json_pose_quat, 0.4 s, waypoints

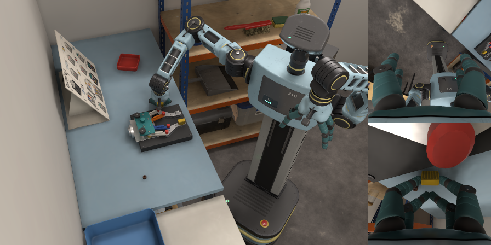R 192 -557 26, -33 -24 -91, 59 -81 0, 26, tips 19 -20 131, 19 22 131, -19 5 131, -19 -6 130. L 412 166 532, 0 0 -100, 0 -100 0, 112, tips 19 66 131, 19 -66 131, -19 -66 131, -19 66 131. Base. Camera 1196 265 1375, -54 -36 -76, -58 81 2
{"right": {"position": [0.192, -0.557, 0.026], "rotation": [0.064, 0.931, 0.302, -0.196], "gripper": 0.026, "thumb": [0.019, -0.020, 0.131], "index": [0.019, 0.022, 0.131], "middle": [-0.019, 0.005, 0.131], "ring": [-0.019, -0.006, 0.130]}, "left": {"position": [0.412, 0.166, 0.532], "rotation": [0.000, -1.000, -0.001, 0.001], "gripper": 0.112, "thumb": [0.019, 0.066, 0.131], "index": [0.019, -0.066, 0.131], "middle": [-0.019, -0.066, 0.131], "ring": [-0.019, 0.066, 0.131]}, "base": [0.000, 0.000, 0.000]}

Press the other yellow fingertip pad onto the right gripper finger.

{"right": {"position": [0.192, -0.557, 0.030], "gripper": 0.011, "thumb": [0.019, 0.003, 0.120], "index": [0.019, -0.014, 0.113], "middle": [-0.019, -0.024, 0.109], "ring": [-0.019, 0.023, 0.109]}, "left": {"rotation": [0.001, -1.000, -0.001, 0.001]}}
